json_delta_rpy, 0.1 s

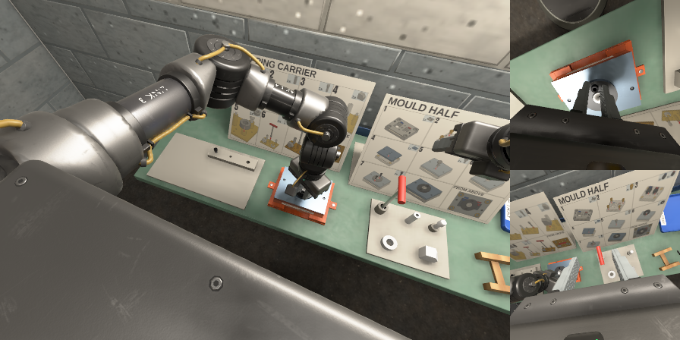R 510 -200 364, 57 3 -82, 6 -100 0, 60. L 470 37 74, 0 0 -100, 50 86 0, 21. Base. Head 25 58. Camera 113 29 730, 48 22 -85, 42 -91 0

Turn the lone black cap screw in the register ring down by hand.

{"left": {"grip": 0.00}}
